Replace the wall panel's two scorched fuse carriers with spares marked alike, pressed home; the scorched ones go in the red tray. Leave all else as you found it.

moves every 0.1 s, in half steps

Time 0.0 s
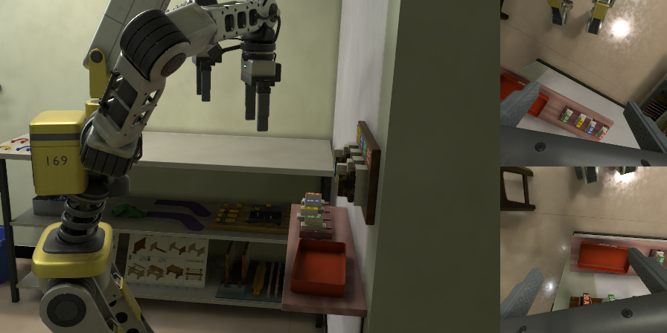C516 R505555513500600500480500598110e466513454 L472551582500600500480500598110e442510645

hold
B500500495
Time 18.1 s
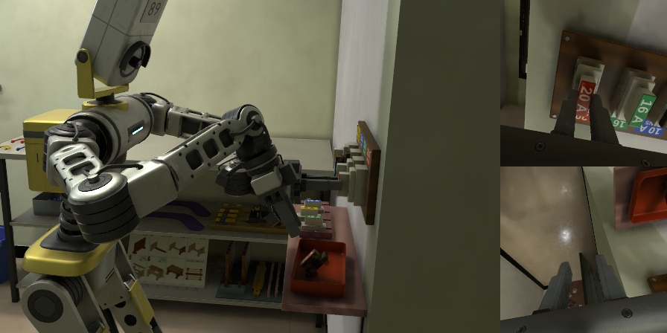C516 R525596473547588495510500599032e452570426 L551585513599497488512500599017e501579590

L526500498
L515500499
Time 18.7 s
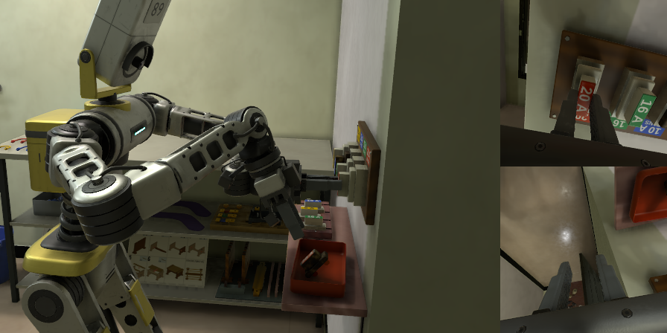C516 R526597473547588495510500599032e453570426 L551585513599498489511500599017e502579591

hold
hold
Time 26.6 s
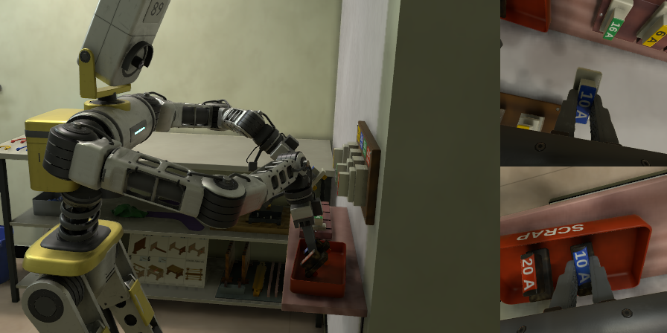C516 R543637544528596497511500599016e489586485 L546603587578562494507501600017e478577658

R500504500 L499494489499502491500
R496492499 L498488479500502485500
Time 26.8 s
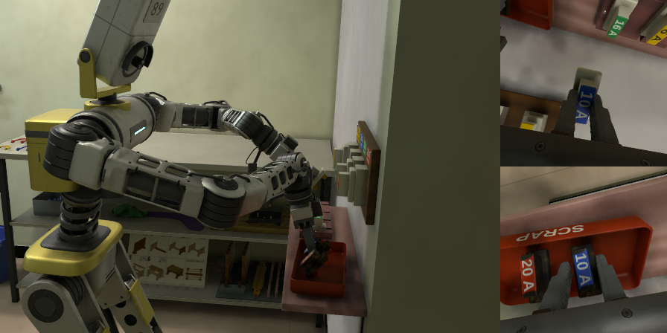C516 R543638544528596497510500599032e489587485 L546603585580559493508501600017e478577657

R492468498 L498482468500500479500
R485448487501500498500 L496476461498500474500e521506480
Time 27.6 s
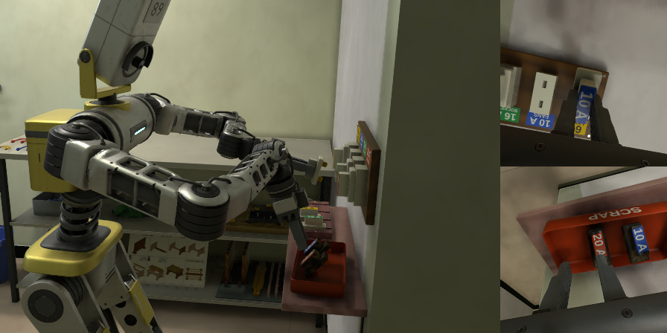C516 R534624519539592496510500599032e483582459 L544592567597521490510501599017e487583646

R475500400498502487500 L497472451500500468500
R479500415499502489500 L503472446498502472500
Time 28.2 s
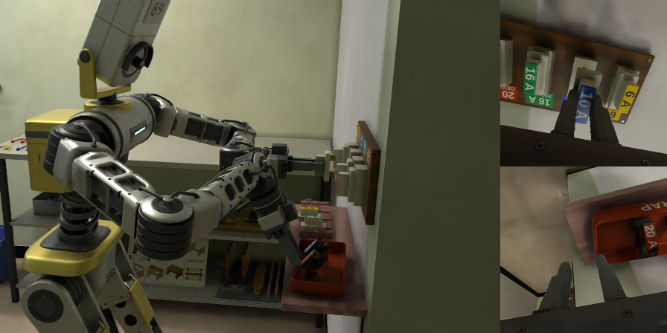C516 R529624502547588495511499599032e470583441 L547585551599500489511499599017e495588629

L506496489e505496491
Le501500498
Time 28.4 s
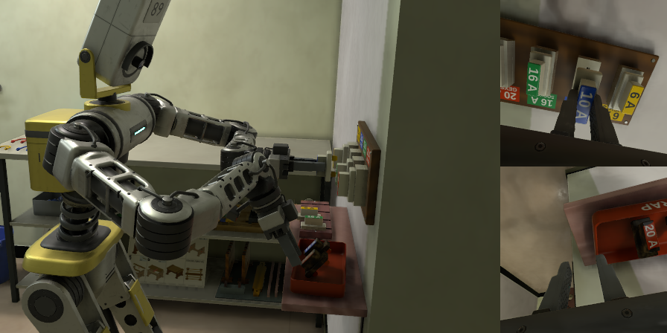C516 R529624502547588495511499599032e470582441 L548585550599500489511499599017e496587628

hold
hold
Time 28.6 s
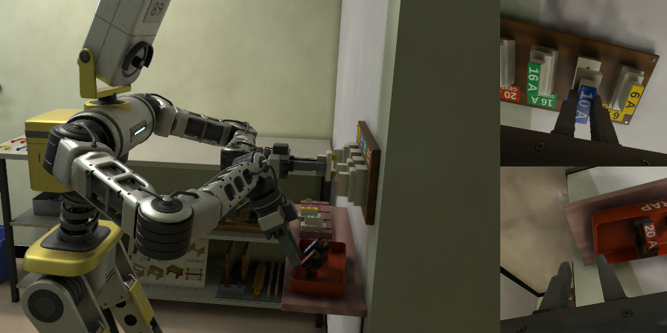C516 R529624502547588495511500599032e470583441 L548585550599500489511499599017e496587628

L515500500
L530500499
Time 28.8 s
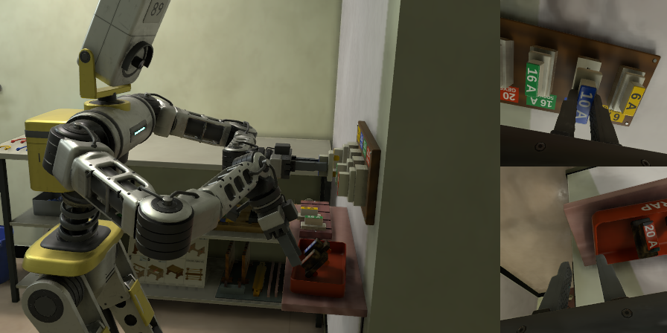C516 R529624502547588495511500599032e470582441 L550585550599500489511499599017e496587628

L534500498
L530500497
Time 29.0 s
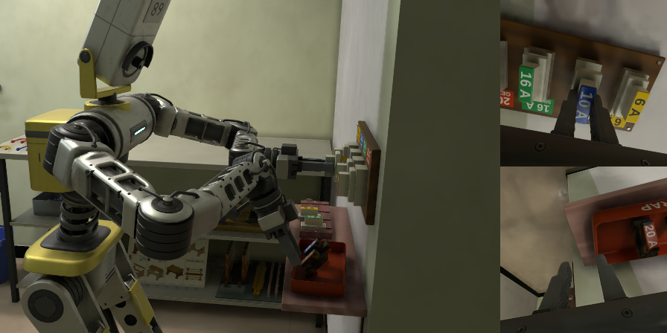C516 R529624502547588495511500599032e470582441 L553585550599500489511499599017e496587628

L528498497e504494495
L526498498e504488499
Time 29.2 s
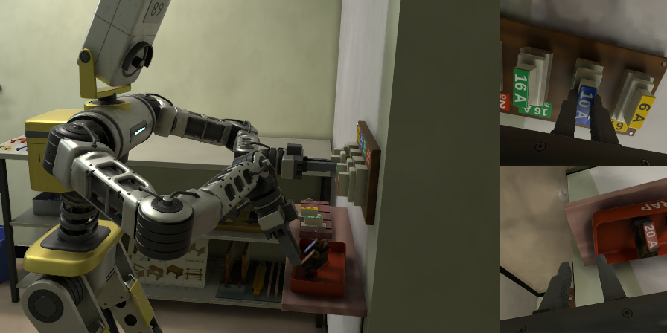C516 R529624502547588495511500599032e470583441 L556585549599500489511500599017e496587627

L526500498
L528500497
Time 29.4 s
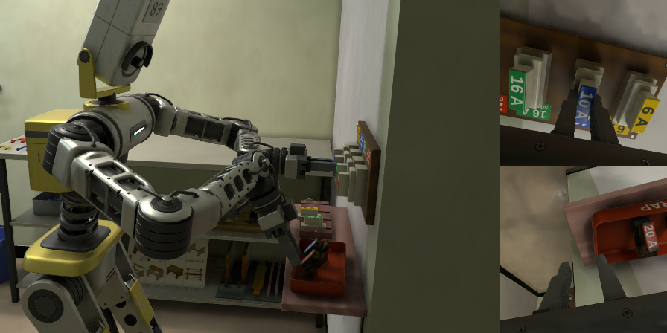C516 R529624502547588495511500599032e470582441 L558585549599500489511500599017e497586627

L530502497
L535500496
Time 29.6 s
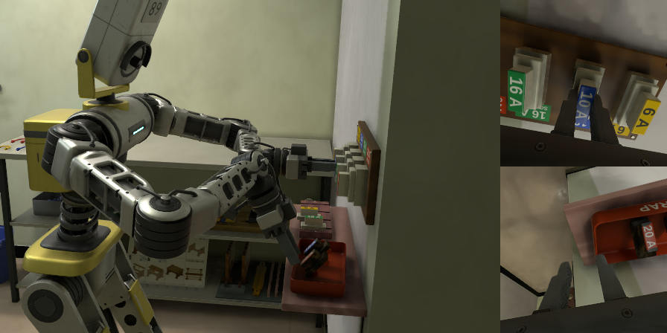C516 R528624502547588495511500599032e470582441 L558585549599501489511500599017e497586626

L537500497
L534502498
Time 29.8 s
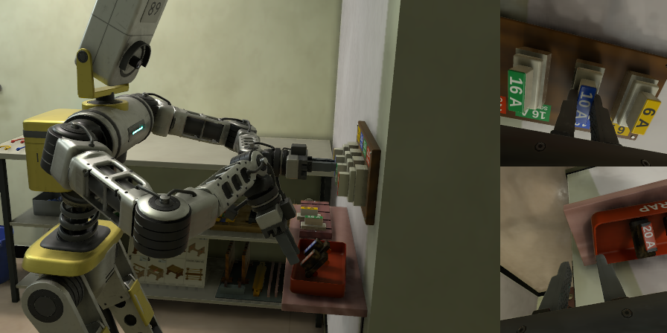C516 R528624502547588495511500599032e470582441 L558585549599500489511500599017e497586626

L523502499
L513502500
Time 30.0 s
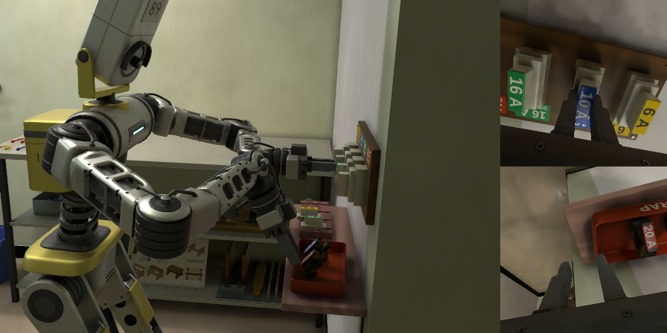C516 R528624502547588495511500599032e470582441 L558585549599500489511500599017e497586627

L504502499
L498502499
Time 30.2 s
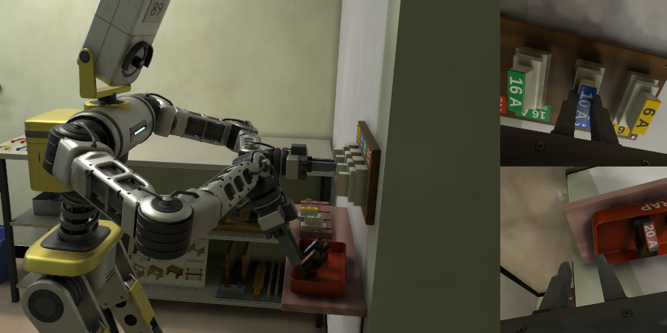C516 R529624502547588495511500599032e470582441 L558585549599500489511500599017e497586627

L496502499
hold
hold
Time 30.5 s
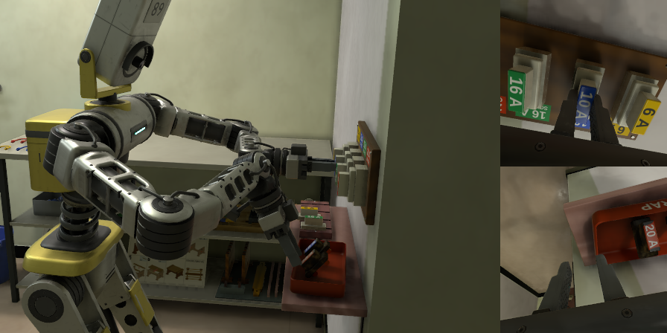C516 R529624502547588495511500599032e470582441 L558585549599500489511500599017e497587627

L498502499500500500516
L500502500
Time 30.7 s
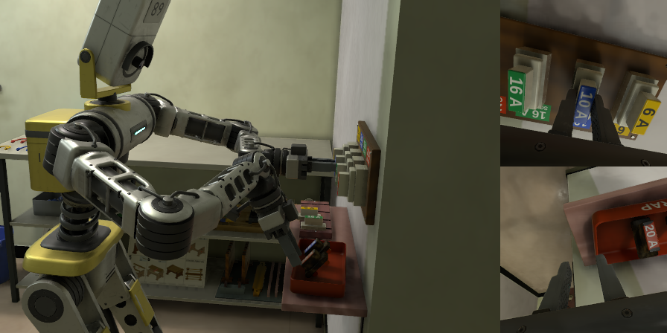C516 R529624502547588495511500599032e470582441 L558585549599500489511500599020e496587627

hold
L497500501
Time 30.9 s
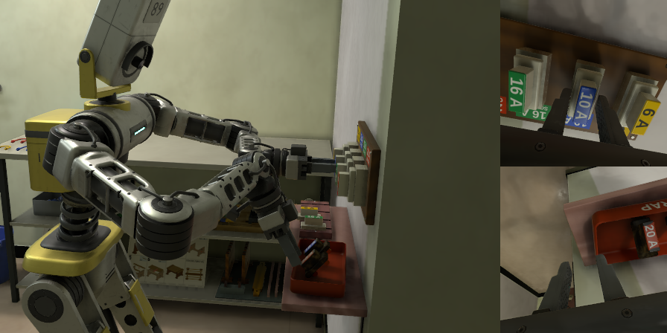C516 R529624502547588495511500599032e470582441 L558585549599500489511500599033e496587627

L480500502e501494504
L461500504
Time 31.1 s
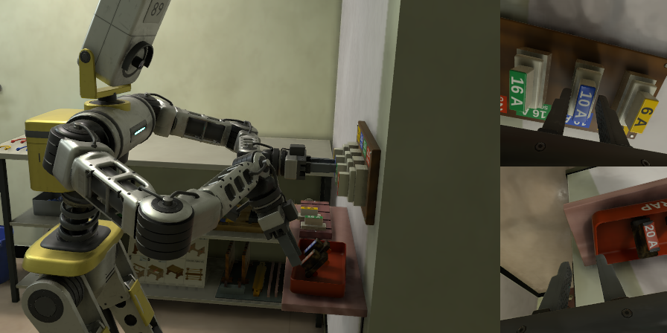C516 R529624502547588495511500599032e470583441 L557585549599500489511500599033e496586627

L444498505
L433500506
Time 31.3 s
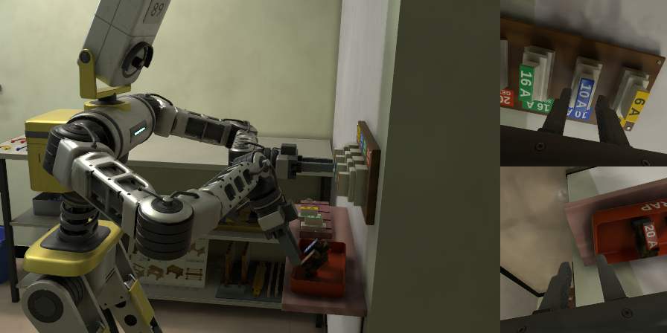C516 R529624502547588495511500599032e470583441 L551585550599500489511500599033e496587628

L441500506e496506505
L456500505e499502504
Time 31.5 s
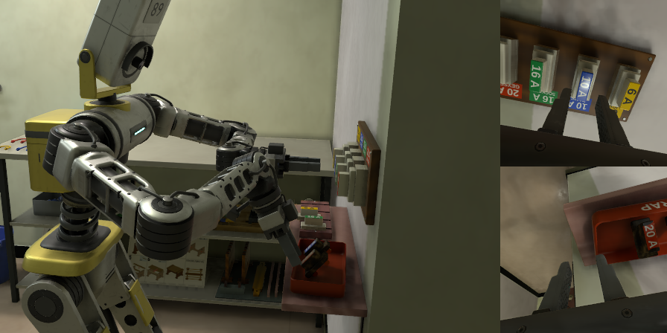C516 R529624502547588495511499599032e470582441 L544585551599500489511500599033e495588629

L476500503
hold
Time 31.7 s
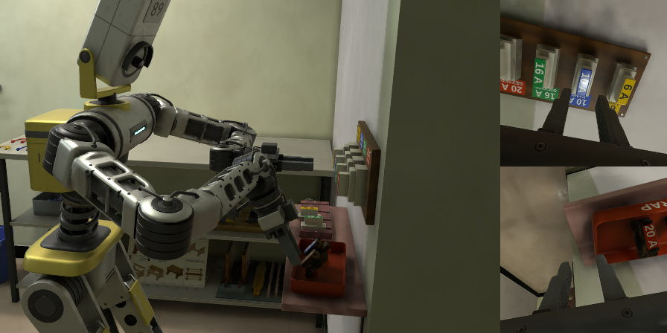C516 R529624502547588495511500599032e470582441 L541585551599500489511500599033e495588629

hold
hold
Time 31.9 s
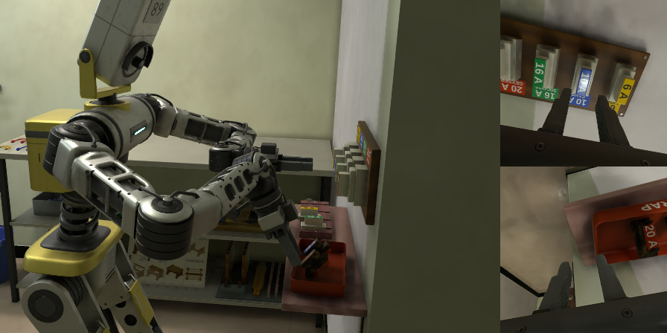C516 R529624502547588495511500599032e470583441 L541585551599500489511500599033e495588628

hold
hold
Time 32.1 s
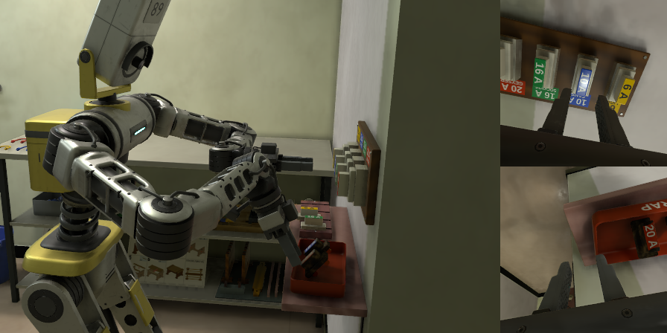C516 R529624502547588495511500599032e470583441 L541585551599500489511500599033e495588628

hold
hold
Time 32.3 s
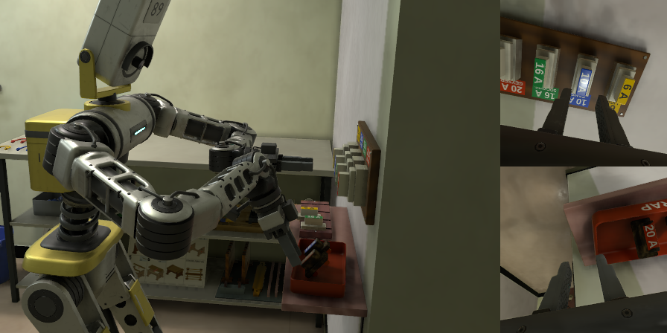C516 R529624502547588495511500599032e470583441 L541585551599500489511500599033e495588628

hold
hold
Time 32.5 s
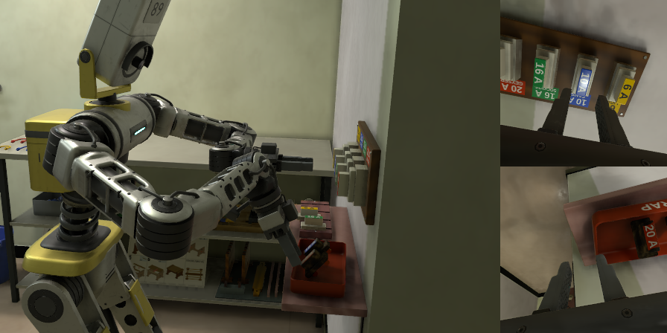C516 R529624502547588495511500599032e470583441 L541585551599500489511500599033e495588628

done
